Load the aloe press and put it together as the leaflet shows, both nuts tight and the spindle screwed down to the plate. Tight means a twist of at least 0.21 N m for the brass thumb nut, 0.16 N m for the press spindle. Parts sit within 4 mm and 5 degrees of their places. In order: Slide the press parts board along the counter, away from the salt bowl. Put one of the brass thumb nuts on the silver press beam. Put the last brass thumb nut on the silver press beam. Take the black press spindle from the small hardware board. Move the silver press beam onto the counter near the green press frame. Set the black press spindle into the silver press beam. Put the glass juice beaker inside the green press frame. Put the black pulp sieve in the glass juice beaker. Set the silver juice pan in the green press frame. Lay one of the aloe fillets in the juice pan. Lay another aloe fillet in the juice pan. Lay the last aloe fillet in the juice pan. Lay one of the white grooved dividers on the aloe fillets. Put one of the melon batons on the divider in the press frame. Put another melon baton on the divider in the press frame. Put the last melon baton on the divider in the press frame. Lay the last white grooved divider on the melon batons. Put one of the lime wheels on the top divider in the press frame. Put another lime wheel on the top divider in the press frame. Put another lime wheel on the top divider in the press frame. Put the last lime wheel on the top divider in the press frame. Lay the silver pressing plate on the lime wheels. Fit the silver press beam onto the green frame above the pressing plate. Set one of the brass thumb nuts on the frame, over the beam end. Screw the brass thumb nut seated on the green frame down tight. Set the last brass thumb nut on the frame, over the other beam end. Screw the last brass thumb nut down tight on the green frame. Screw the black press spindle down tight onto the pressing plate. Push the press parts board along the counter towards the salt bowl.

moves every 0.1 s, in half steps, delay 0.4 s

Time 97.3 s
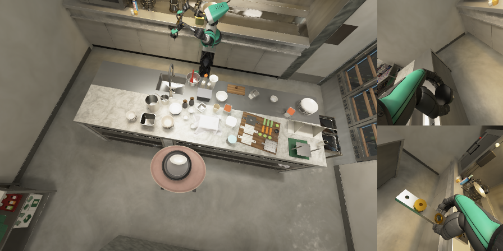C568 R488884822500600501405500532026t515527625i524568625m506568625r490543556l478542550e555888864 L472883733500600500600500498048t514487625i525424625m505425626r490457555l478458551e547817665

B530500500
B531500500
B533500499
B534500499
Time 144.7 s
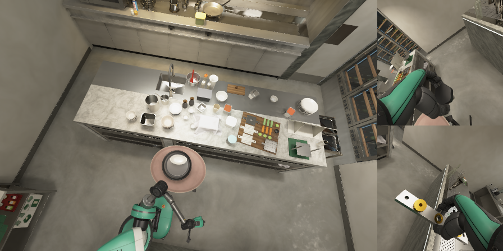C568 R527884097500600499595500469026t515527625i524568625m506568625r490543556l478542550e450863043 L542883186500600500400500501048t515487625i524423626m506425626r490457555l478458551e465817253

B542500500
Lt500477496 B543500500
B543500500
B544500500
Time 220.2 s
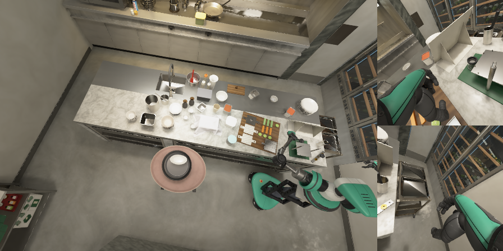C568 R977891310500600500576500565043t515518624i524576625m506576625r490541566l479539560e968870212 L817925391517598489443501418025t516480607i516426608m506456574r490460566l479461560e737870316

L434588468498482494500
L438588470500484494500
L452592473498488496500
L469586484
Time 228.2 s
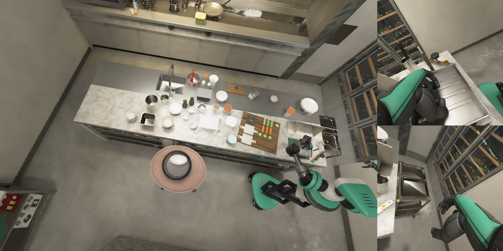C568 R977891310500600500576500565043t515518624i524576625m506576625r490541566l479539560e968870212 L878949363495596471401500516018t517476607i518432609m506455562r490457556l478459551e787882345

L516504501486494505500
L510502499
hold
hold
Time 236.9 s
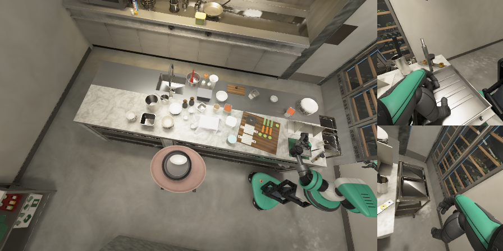C568 R977891310500600500576500565043t515518624i524576625m506576625r490541566l479539560e968869212 L879955365492588452404505526018t522477608i517433608m506455562r490457556l478459551e802890344

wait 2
L498500500t500494498i500505498
Lt500501500i500501500
Li500499500
Lt500502500i500498500
Lt500503500i500497500
Lt500504500i500497500
Lt497506500i499494500m500501504r500501504l500500502
Lt495505499m500502507l500501503
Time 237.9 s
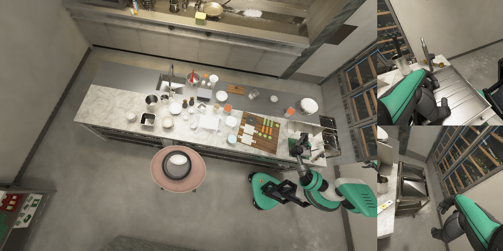C568 R977891310500600500576500565043t515518624i524576625m506576625r490541566l479539560e968869212 L879955365492588453404505526019t522477608i517433608m506455562r490457556l478459551e803891344

Lt494503499m500501509r500502507l501502506
Lt493501499
Lm500500504r500499503l500500503
Lm500500503r500500502l500500502
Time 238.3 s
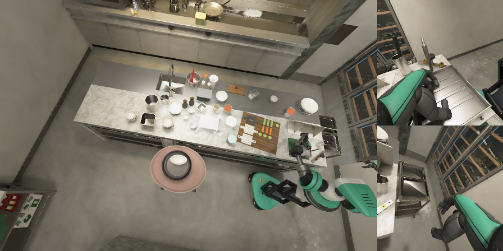C568 R977891309500600500576500565043t515518624i524576625m506576625r490541566l479539560e968869212 L879955365492588453404505526025t522482607i517427608m506456565r490458558l478459552e803891344

Lt497500499r500500502l500500502
Lr500501502
hold
L500502500t498500499
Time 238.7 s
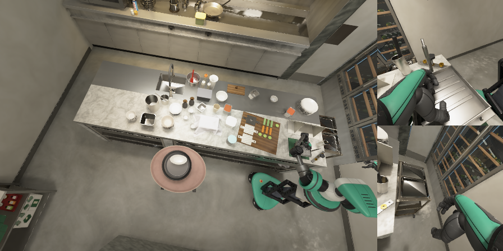C568 R977891309500600500576500565043t515518624i524576625m506576625r490541566l479539560e968869212 L879954365492588453403505526027t516483607i516425608m506457573r490459564l478460558e803890344

L500486500e494488504
L500462500e486476507
L500432502t500499500e479466509
L500408500t502499500e477458511
L500394500e472454508
L500388500e478452507
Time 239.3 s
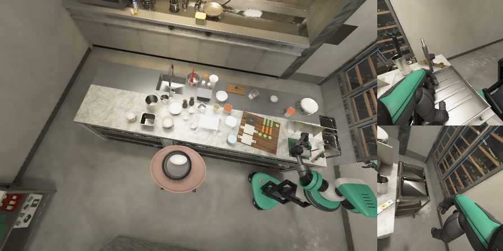C568 R977891309500600500576500565043t515518624i524576625m506576625r490541566l479539560e968869212 L879954365491588453403504526026t515482606i516425608m506457574r490460566l478461559e802890344

L500392500e486454507
L500406500e488456503
L500428500
L500450500
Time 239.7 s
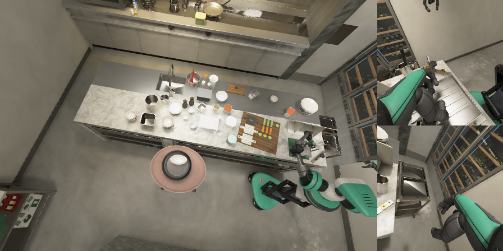C568 R977891310500600500576500565043t515518624i524576625m506576625r490541566l479539560e968869212 L879937365492588453404505526025t516481606i516425608m506457574r490460566l478461559e797882346

L500472500
hold
hold
hold
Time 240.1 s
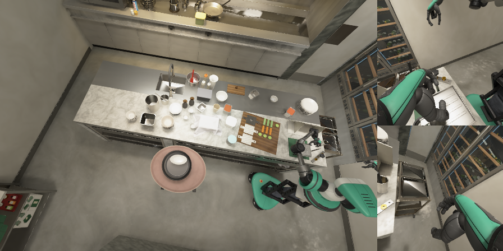C568 R977891310500600500576500565043t515518624i524576625m506576625r490541566l479539560e968869212 L879918365492588453404505526025t516481606i516425608m506457574r490460566l478461559e795873347

hold
hold
L500500502
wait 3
Lt500500502i500499502m500500501
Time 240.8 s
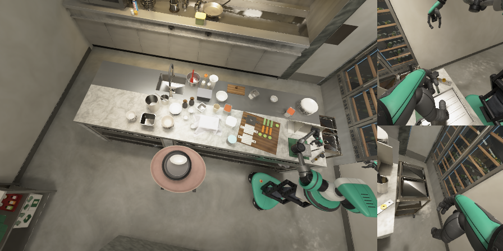C568 R977891310500600500576500565043t515518624i524576625m506576625r490541566l479539560e968869212 L879915365492588453404505526025t516481606i516425608m506457574r490460566l478461559e795872347

Lt502505508i500493510m499499511
Lt501514515i501481516m499487533
Lt500524515i505475513m499456546
L500500500t498525508i507480505m501443536
Li504493501m501459515
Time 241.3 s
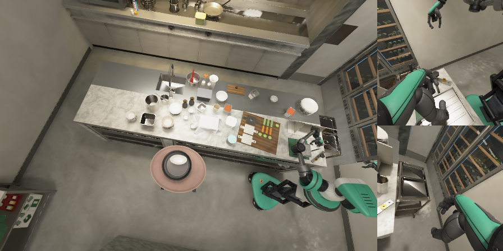C568 R977891310500600500576500565043t515518624i524576625m506576625r490541566l479539560e968869212 L879915365492588453404505526026t516481607i516424610m506457575r490460566l478461559e795872347

Li503497499m501477501
Lt499502499m501490499
hold
Lm500498500
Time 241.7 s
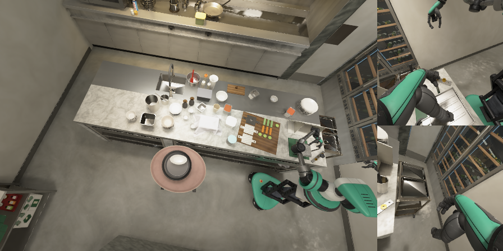C568 R977891310500600500576500565043t515518624i524576625m506576625r490541566l479539560e968869212 L879915365492588453404505526091t516508624i522396625m505408626r490460566l478461559e795872347

L500496500500498500500t500493501i501500500m500503500
L498484504500494500500t500487502i500506500m500509500
L493470514502488498500t500484501i500509499m500512500
L484466539504468498500t500487500i500508499m500512500
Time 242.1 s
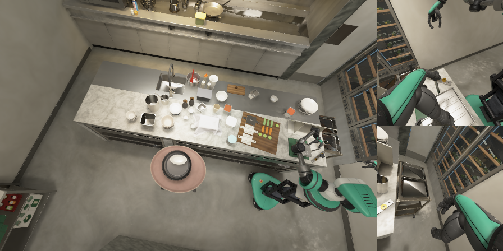C568 R977891310500600500576500565043t515518624i524576625m506576625r490541566l479539560e968869212 L879915365492588453404505526096t515512623i523399626m507394625r490460566l478461559e795872347

L476468562508450499500t500489500i500508499m500512500
L469470578508436499500t500488500i500511500m500512500
L465470580510432497500t500485500i500512500m500512500e427474485
L457474579510430497500i500512500m500512500e421472479
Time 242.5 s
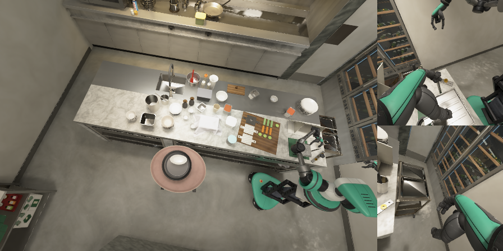C568 R978891310500600500576500565043t515518624i524576625m506576625r490541566l479539560e968869212 L879911367495588453402506520076t515497625i523407626m506404625r490460566l478461559e793871347

L451476575510432499500t500498500i500511500m500512500
L435484574510436501500t500499500i500505500m500505500
L418490573508440503500t500502500i501500500m499500500
L406498570506442506500t500494499i500502499m500502499
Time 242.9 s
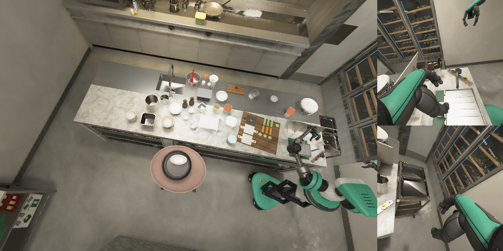C568 R977891310500600500576500565043t515518624i524576625m506576625r490541566l479539560e968869212 L874906381512590458402506483050t515484624i523419625m506418625r490460566l478461559e781867345

L402502564506444506500t500499500i500502500m500502500e442484468
L400504560506444506500t500497500m500502500
L400504560506446506500t500490498i499505499m500505499r500500498l501500498
L399504558506446508500t500498500i500501500m500501500r500500501l501500500
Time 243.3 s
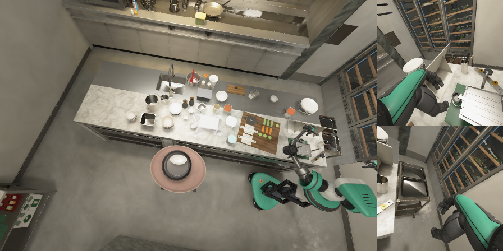C568 R977891309500600500576500565043t515518624i524576625m506576625r490541566l479539560e968869212 L860903398528593475422507438038t515480624i524427625m506427625r490460566l478461559e767864340

L399506556506444508500t500502500r500500501
L395504551506442508500t500505501m500498501
L393506545506442508500
L390506537506442508500
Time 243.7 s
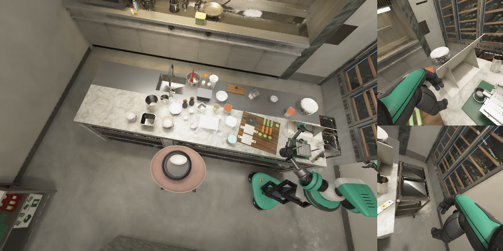C568 R977891310500600500576500565043t515518624i524576625m506576625r490541566l479539560e968870212 L842904410532594488447508416029t515474624i523430625m506430625r490460565l479461559e756862334

L390506531504442508500e474502476
L387506523502444508500e479500479
L385506517501446508500
L384508509497446508500
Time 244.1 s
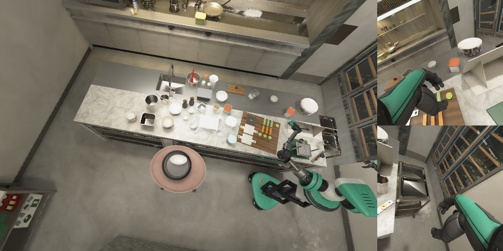C568 R977891310500600500576500565043t515518624i524576625m506576625r490541566l479539560e968870212 L819905422528596506488510401031t515476624i524430625m506430625r490460566l479461559e749863329

L384508503497448508500
L383508495497448508500
L383508489497450508500
L383506483497450508500
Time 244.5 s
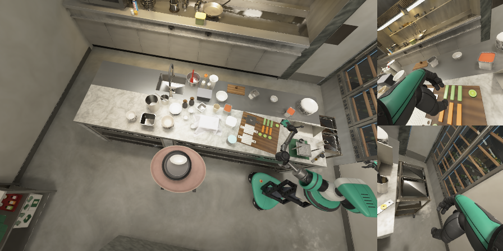C568 R977891310500600500576500565043t515518624i524576625m506576625r490541566l479539560e968869212 L796907426520597517525512404031t515476624i524430625m506430625r490460566l479461559e744864324

L385506481497450508500
L384508479497450508500
L384508479495450508500
L386508479495450508500
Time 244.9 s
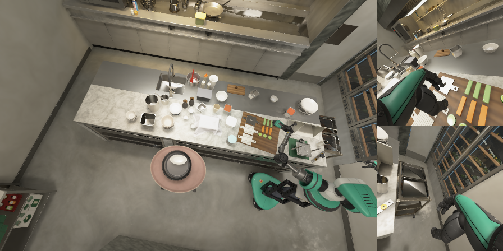C568 R977891310500600500576500565043t515518624i524576625m506576625r490541566l479539560e968869212 L772908426509598520556511418031t515476624i524430625m506430625r490460566l479461559e741866321

L388508475497450508500
L390510467497448508500
L391512459494446506500
L399514448492442504500
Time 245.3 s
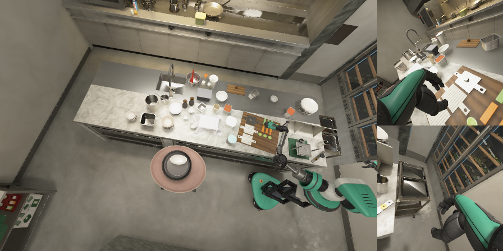C568 R977891309500600500576500565043t515518624i524576625m506576625r490541566l479539560e968869212 L748910421498598519580513442031t515476624i524430625m506430625r490460566l479461559e738867318

L404514440492438504500
L410516432492436504500
L415516425490438503500
L423516427490442503500
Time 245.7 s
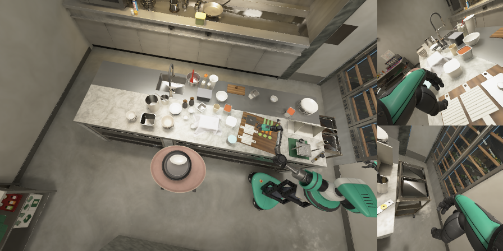C568 R977891310500600500576500565043t515518624i524576625m506576625r490541566l479539560e968869212 L728912416489598514594515469031t515476624i524430625m506430625r490460566l479461559e738868317

Re502500500 L432514432492448502500e506494508
L449512449494460502500
L466506464496472500500
L483506481496486500500
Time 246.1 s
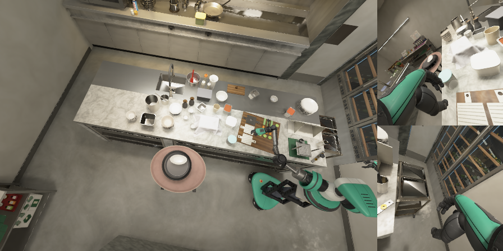C568 R977891310500600500576500565043t515518624i524576625m506576625r490541566l479539560e968869212 L708916400483599501597517515031t515476624i524430625m506430625r490460566l479461559e738868318

L494500492498494500500
hold
hold
hold
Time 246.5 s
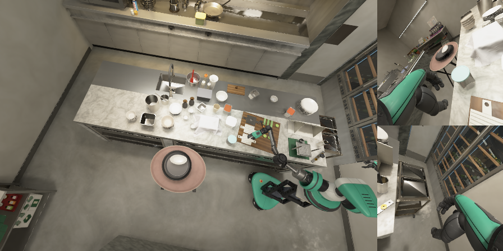C568 R977891310500600500576500565043t515518624i524576625m506576625r490541566l479539560e968869212 L698918390483598493590518539031t515476624i524430625m506430625r490460566l479461559e739868319

L500500500 B500501496
B498504484
B497509467
B495513450
B495516438
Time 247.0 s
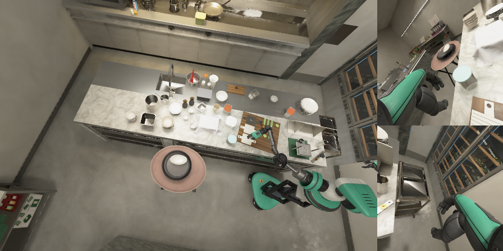C568 R977891310500600500576500565043t515518624i524576625m506576625r490541566l479539560e968869212 L698918390483598492590519540031t515476624i524430625m506430625r490460566l479461559e739868319

B493517430
B494518428
B494517430
B495515438
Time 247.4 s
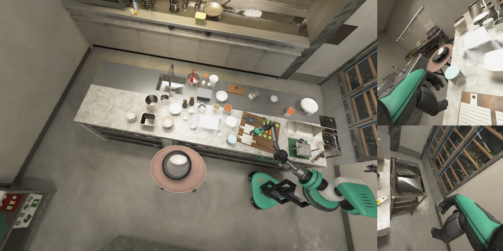C568 R980891296500600500582500557043t515518624i524576625m506576625r490541566l479539560e962869203 L710918405482598494594519530031t515476624i524430625m506430625r490460566l479461559e742868328

B495512451
B497508468
B498504484
B497502486
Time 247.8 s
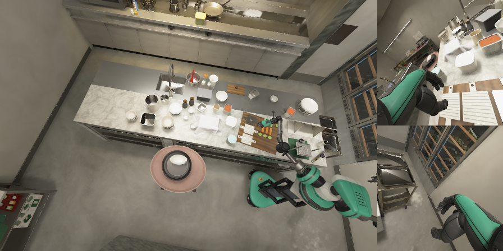C568 R979891270500600500592500540043t515518624i524576625m506576625r490541566l479539560e944869182 L735918429482598498598519511031t515476624i524430625m506430625r490460566l479461559e753868347

B495505475
B492509457
B490512443
B488513433
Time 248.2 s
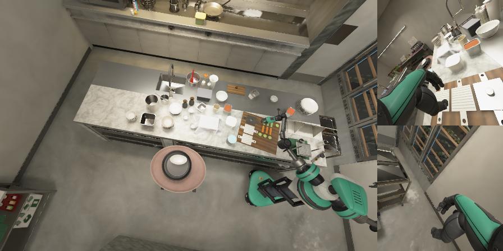C568 R977891260500600500595500532043t515518624i524576625m506576625r490541566l479539560e933869173 L747918438481598499598519504031t515476624i524430625m506430625r490460566l479461559e760868357

B487514429
B487514430
B488513436
B491511447
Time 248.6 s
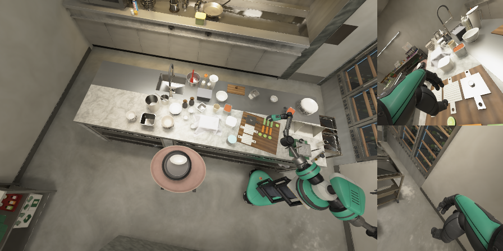C568 R973891241500600500598500520043t515518624i524576625m506576625r490541566l479539560e920869163 L767918447481598502598519491031t515476624i524430625m506430625r490460566l479461559e767868364

B493507462
B497504481
hold
hold
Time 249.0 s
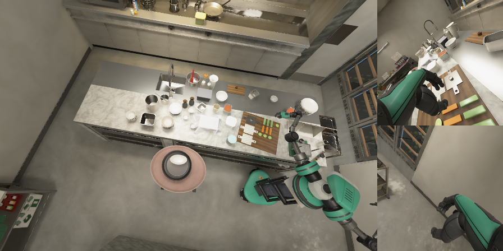C568 R961891216500600500600500501043t515518624i524576625m506576625r490541566l479539560e894869149 L797918457482598505594519473031t515476624i524430625m506430625r490460566l479461559e783868375

hold
hold
hold
hold
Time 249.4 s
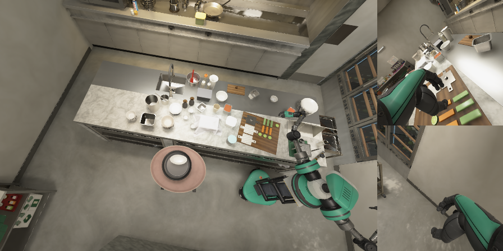C568 R957891210500600500600500496043t515518624i524576625m506576625r490541566l479539560e885869145 L806918459482598506593519468031t515476624i524430625m506430625r490460566l479461559e789868379

hold
hold
hold
R500502500 L500502500
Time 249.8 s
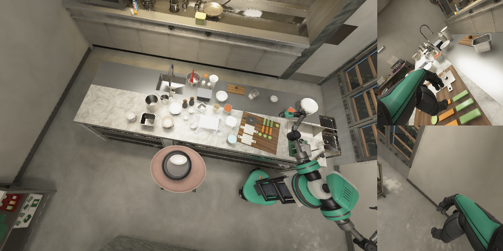C568 R957891210500600500600500496043t515518624i524576625m506576625r490541566l479539560e885869145 L806918459482598506593519468031t515476624i524430625m506430625r490460566l479461559e789868379

R500512500e501522501 L500514500e499518501
R500530500e504548504 L500530500e500540500
R500550500e507572507 L500550500e499562501
R500556500e507580507 L500556500e497570500
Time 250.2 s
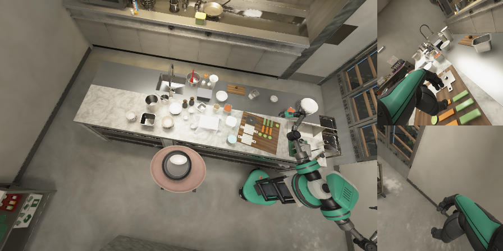C568 R957891210500600500600500496043t515518624i524576625m506576625r490541566l479539560e885869145 L806918459482598506593519468031t515476624i524430625m506430625r490460566l479461559e789868379

R501558501e506578506 L501560499e499570501
R500558500e506572506 L501560499e500566500
R500550500e506568506 L500552500e500562500
R500538500e510566510 L499538499e497556500
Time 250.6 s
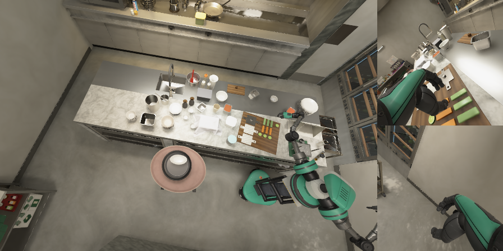C568 R957898210500600500600500496043t515518624i524576625m506576625r490541566l479539560e885877145 L806925459482598506593519468031t515476624i524430625m506430625r490460566l479461559e789874379

R500520500e510552510 L499522499e497540500
Re507528507
hold
R499500499 L500498500
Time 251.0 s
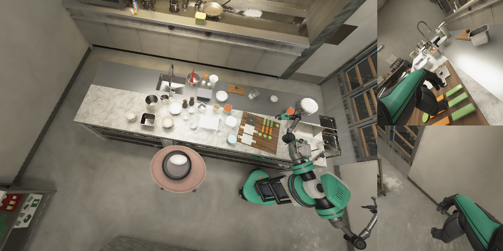C568 R958910211500600500600500496043t515518624i524576625m506576625r490541566l479539560e886892146 L806937459482598506593519468031t515476624i524430625m506430625r490460566l479461559e788888379

hold
hold
E502501
E517503
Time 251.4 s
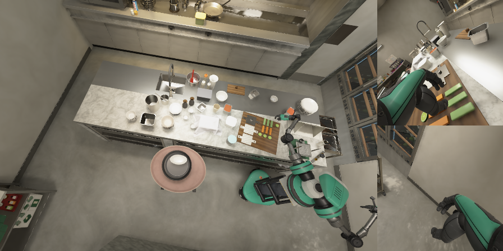C568 R958911210500600500600500496043t515518624i524576625m506576625r490541566l479539560e888899148 L806938459482598506593519468031t515476624i524430625m506430625r490460566l479461559e788893379

E542507
E565511
E569512
E551509
R500500500
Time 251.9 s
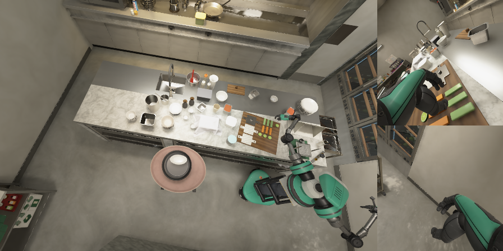C568 R957911210500600500600500496043t515518624i524576625m506576625r490541566l479539560e888899148 L806938459482598506593519468031t515476624i524430625m506430625r490460566l479461559e788893379

hold
hold
hold
hold
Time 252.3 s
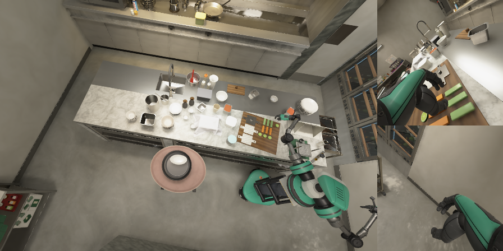C568 R957911210500600500600500496043t515518624i524576625m506576625r490541566l479539560e888899148 L806938459482598506593519468031t515476624i524430625m506430625r490460566l479461559e788893379

hold
L501518497
L504540495
L508566493500502500500
L508582493
L505588493
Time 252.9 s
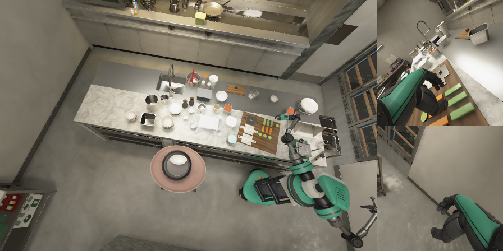C568 R957911210500600500600500496043t515518624i524576625m506576625r490541566l479539560e888899148 L806938459482598506593519468031t515476624i524430625m506430625r490460566l479461559e788893379

L503582496
L501566497
L500546500
L500524500
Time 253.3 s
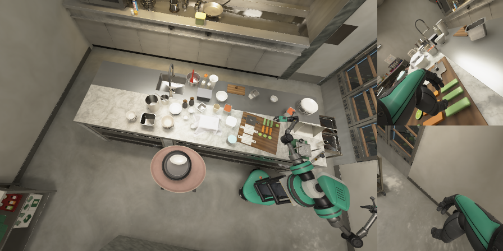C568 R957911210500600500600500496043t515518624i524576625m506576625r490541566l479539560e888899148 L807950458482598506593519468031t515476624i524430625m506430625r490460566l479461559e789895379

hold
hold
hold
hold
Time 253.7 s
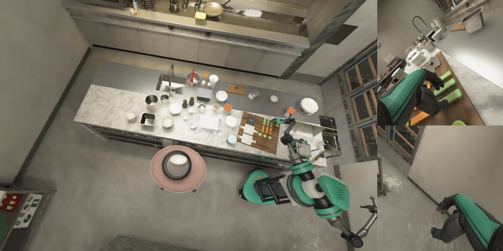C568 R957911210500600500600500496043t515518624i524576625m506576625r490541566l479539560e888899148 L808964457482598506593519468031t515476624i524430625m506430625r490460566l479461559e791900379

L498508492
L497520486
L497528486498500501500
L497528490
L500526496
